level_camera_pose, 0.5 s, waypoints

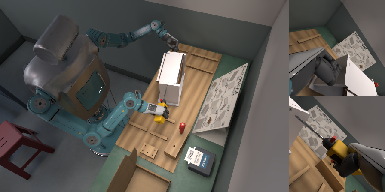R -3 985 457, 30 95 -8, 91 -31 -26, 0, tips 20 54 100, 24 52 114, 5 40 99. L 90 950 897, 2 15 -99, -88 -48 -9, 0, tips 21 -44 80, 18 -48 125, 6 -44 75. Base. Camera 1172, -9 85 52, 99 11 0
R499746364530595492591469474000t500500500i500500500m500500500 L523738474502515401412452491000t500500500i500500500m500500500 B500500500

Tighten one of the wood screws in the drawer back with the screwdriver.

R499746367531595494591469471000t505524480i495486492m500490486 L523739473 B500501500
